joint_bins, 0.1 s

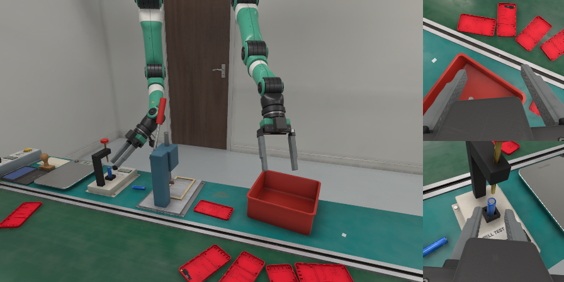R joints 3 -17 72 -69 -45 104, 214 -372 850, 40 -68 -62, -86 -50 0, 33. L joints -7 39 35 0 -40 7, 572 129 957, 57 -7 -82, -2 -100 7, 80. Torso joints 466. Base. Camera 1136 -194 1274, -91 20 -36, 21 98 0

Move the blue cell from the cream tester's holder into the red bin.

137 135 115 116 137 135 104 128 128 128 128 128 128 255 128 128 128 128
